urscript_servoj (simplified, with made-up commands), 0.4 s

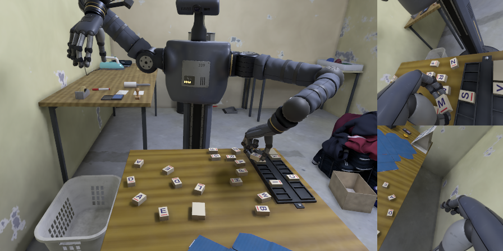R joints -7 132 30 113 111 -60 43, 478 -274 367, 0 0 -100, 100 0 0, 96, tips 15 -12 123, 21 106 124, 4 106 125, -13 107 122, -28 104 102. L joints 85 62 -95 101 123 -81 -93, 419 257 65, 0 0 -100, 58 81 0, 32, tips 14 -22 124, 23 -69 125, 6 -68 125, -10 -42 57, -22 -41 52. Torso joints 646. Base. Camera 1180 111 465, -92 -12 -38, -14 99 3
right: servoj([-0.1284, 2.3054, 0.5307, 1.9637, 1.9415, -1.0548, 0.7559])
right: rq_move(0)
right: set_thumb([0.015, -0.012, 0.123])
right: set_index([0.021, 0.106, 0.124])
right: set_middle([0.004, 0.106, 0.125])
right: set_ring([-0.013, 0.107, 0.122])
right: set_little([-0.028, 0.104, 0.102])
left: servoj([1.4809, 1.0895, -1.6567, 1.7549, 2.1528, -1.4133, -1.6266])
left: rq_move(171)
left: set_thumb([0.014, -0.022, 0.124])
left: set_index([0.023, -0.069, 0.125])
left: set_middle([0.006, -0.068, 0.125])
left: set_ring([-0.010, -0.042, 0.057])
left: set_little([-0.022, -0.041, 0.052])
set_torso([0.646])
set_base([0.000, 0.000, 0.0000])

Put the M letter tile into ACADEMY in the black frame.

right: servoj([-0.1277, 2.3052, 0.5304, 1.9648, 1.9409, -1.0549, 0.7567])
left: servoj([1.4557, 1.2865, -1.6418, 1.8608, 2.1385, -1.2810, -1.4652])
left: rq_move(211)
left: set_thumb([0.014, -0.029, 0.123])
left: set_index([0.023, -0.065, 0.124])
left: set_middle([0.006, -0.064, 0.124])
left: set_ring([-0.010, -0.042, 0.058])
left: set_little([-0.021, -0.041, 0.052])
set_base([0.000, 0.000, -0.0002])
